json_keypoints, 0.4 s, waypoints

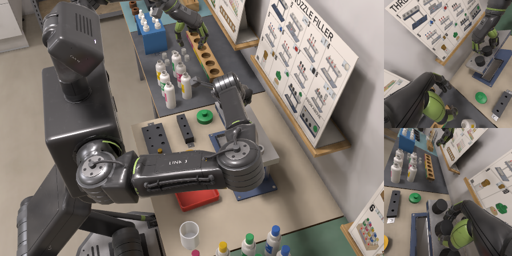R 452 49 216, 0 -1 -100, 60 80 -1, 34, tips 17 20 125, 24 67 125, 6 69 125, -10 41 65, -21 39 59. L 393 304 315, 0 0 -100, -94 35 0, 46, tips 16 -16 124, 24 -77 126, 6 -77 125, -10 -40 66, -21 -39 60. Base. Camera 126 -814 1151, 15 66 -74, 96 -27 -5
{"right": {"points": [452.4, 49.7, 335.8, 436.0, 27.4, 216.0, 468.4, 70.2, 215.6], "thumb": [17.1, 19.7, 124.6], "index": [24.1, 67.5, 125.3], "middle": [6.1, 69.2, 124.7], "ring": [-9.7, 40.6, 65.2], "little": [-21.5, 38.9, 59.1]}, "left": {"points": [393.2, 303.7, 435.4, 361.7, 315.0, 315.5, 423.5, 292.0, 315.3], "thumb": [15.6, -16.2, 124.1], "index": [24.1, -77.1, 125.7], "middle": [5.8, -77.1, 125.0], "ring": [-9.8, -40.0, 65.9], "little": [-21.4, -38.7, 59.9]}, "base": [0.0, 0.0, 0.000]}

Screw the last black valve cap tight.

{"right": {"points": [454.6, 50.1, 335.7, 437.5, 39.2, 216.0, 468.7, 58.2, 215.4], "thumb": [18.1, 57.6, 111.5], "index": [21.0, 49.4, 119.4], "middle": [5.2, 52.0, 118.8], "ring": [-9.7, 40.6, 60.9], "little": [-20.3, 40.2, 54.8]}, "left": {"points": [393.5, 303.4, 435.1, 362.0, 314.9, 315.3, 424.0, 291.9, 315.0], "thumb": [15.8, -15.9, 124.1], "index": [24.1, -76.7, 125.7], "middle": [5.9, -77.5, 124.9], "ring": [-9.9, -40.0, 65.8], "little": [-21.6, -38.7, 59.6]}, "base": [0.4, 0.6, 0.000]}
